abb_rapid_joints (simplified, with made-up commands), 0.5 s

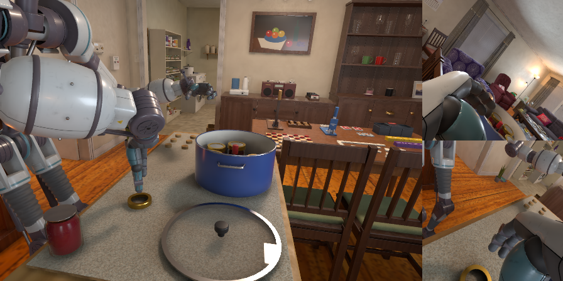R joints 86 59 -92 105 114 -64 -78, 538 -216 92, -1 0 -100, -39 92 0, 75, tips 21 10 153, 34 105 155, 9 106 155. L joints 13 46 9 104 119 -54 6, 600 332 263, -2 -97 -25, -98 6 -16, 85, tips 21 -5 153, 33 -110 154, 9 -110 154. Torso joints 531. Base. Camera 838 -847 442, -13 94 -32, 99 15 4
T_ROB_R: MoveAbsJ [86.5,59.4,-91.9,105.2,113.6,-63.9,-78.4], v10, fine, tool0;
T_ROB_R: g_MoveTo 74.8;
T_ROB_R: Set_thumb [21.1,10.2,153.1];
T_ROB_R: Set_index [33.7,105.3,154.7];
T_ROB_R: Set_middle [8.8,105.6,154.9];
T_ROB_L: MoveAbsJ [13.2,46.3,9.1,103.9,119.3,-53.9,6.0], v10, fine, tool0;
T_ROB_L: g_MoveTo 84.5;
T_ROB_L: Set_thumb [21.2,-5.5,153.1];
T_ROB_L: Set_index [33.2,-110.5,154.3];
T_ROB_L: Set_middle [9.5,-110.3,154.2];
Set_torso [530.9];
Set_base [0.0,0.0,0.0];

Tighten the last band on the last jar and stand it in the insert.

T_ROB_R: MoveAbsJ [83.6,58.3,-92.1,103.1,112.5,-62.3,-80.3], v80, fine, tool0;
T_ROB_R: g_MoveTo 78.7;
T_ROB_R: Set_thumb [21.1,8.2,153.1];
T_ROB_R: Set_index [33.8,107.3,154.7];
T_ROB_R: Set_middle [8.8,107.6,154.9];
T_ROB_L: MoveAbsJ [13.3,46.3,9.0,103.9,119.3,-53.9,6.0], v10, fine, tool0;
T_ROB_L: g_MoveTo 84.4;
T_ROB_L: Set_thumb [21.3,-6.2,153.2];
T_ROB_L: Set_index [33.2,-110.3,154.3];
T_ROB_L: Set_middle [9.5,-110.5,154.2];
Set_base [-0.2,0.0,0.0];
